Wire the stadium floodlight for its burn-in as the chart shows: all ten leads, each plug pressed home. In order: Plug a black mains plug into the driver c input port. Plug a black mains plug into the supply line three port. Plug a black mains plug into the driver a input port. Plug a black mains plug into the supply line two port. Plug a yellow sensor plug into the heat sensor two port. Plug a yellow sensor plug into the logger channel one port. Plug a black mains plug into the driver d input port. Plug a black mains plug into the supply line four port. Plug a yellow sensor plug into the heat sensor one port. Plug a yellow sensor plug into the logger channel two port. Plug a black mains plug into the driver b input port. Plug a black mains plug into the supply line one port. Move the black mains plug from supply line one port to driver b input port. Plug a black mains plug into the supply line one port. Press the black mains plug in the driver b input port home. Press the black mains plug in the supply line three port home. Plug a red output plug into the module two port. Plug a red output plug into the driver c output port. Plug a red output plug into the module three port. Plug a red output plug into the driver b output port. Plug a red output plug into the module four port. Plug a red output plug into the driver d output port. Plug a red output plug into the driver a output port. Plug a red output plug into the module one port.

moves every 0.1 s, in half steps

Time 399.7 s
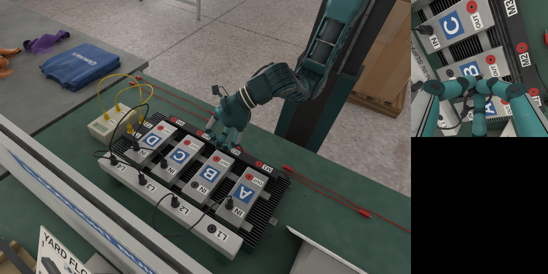C547 R511643374480598495598521507006t500485652i503502648m486508652e581621419

R411534426466462489500t500521488i483490486m526485482
R434550447460474496500i482489485m527484481
R457556464458486502500
R481554479468494503500
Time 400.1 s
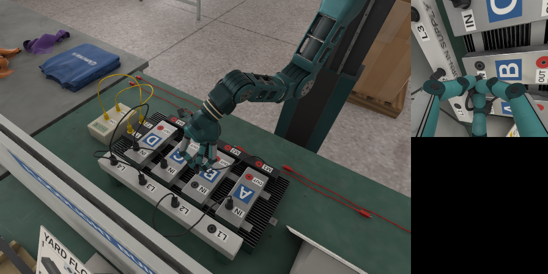C547 R496651361489594468596519521005t500485652i502501648m486508652e572618419

R492546490482498503500
R498528496492500502500t500519489i485491488m524486484
Rt500515492i489494492m519489488
hold
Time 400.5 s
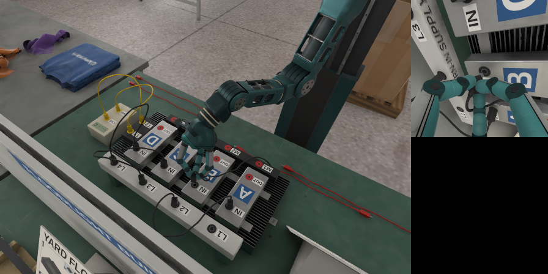C547 R495657359488591460596521520006t500485652i502501648m486508652e574619421

R502502500
hold
hold
R502508500
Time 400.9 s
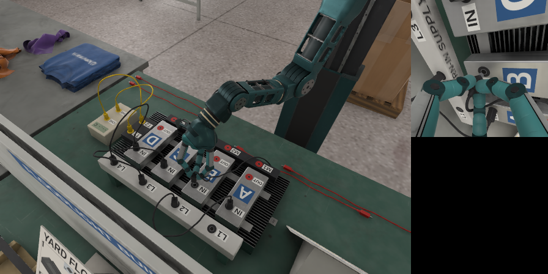C547 R495657359488591460596521520006t500485652i502501648m486508652e574619421

R504516498
R504516498
R502512500
R500512500
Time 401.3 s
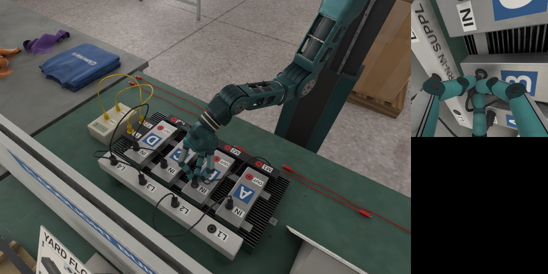C547 R496660359488591460596521520006t500485652i502501648m486508652e575620421

R500512500
R500512498t500518491i488493491m522487486
Rt500520489i486492489m525486483
Rt500522487i483490487m527484481
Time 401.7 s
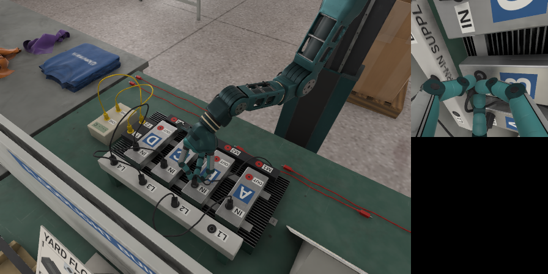C547 R496661359488591460596522519005t500485652i502501647m486508652e575620421

hold
hold
R500510498i484491487
R500512500500500498500
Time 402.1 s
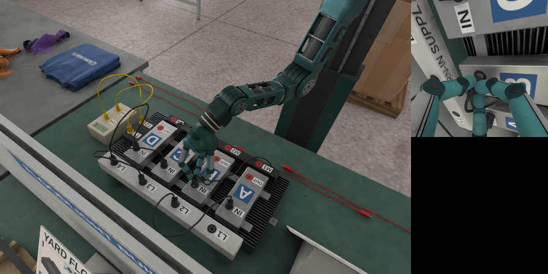C547 R496661359488591460596522520005t500485652i501501647m486508652e575620421

R500514500
hold
R500512498502498498500
hold
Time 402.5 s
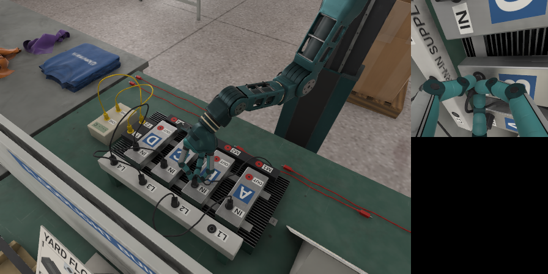C547 R496662360488591459596521520005t500485652i501501647m486508652e575620422

R500512498502500498500
hold
hold
R500514498
R500516498
